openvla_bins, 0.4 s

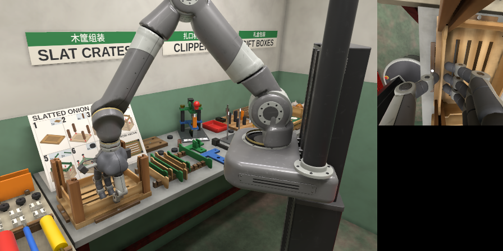R -243 227 865, -4 92 40, -66 -32 68, 9, tips 0 -14 175, 30 19 177, 0 18 178, -30 18 178. Base. Camera 570, 0 -94 -34

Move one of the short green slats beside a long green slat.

128 119 126 128 127 128 30 128 126 129 128 127 128 128 127 128 128 127 128 128 128 128
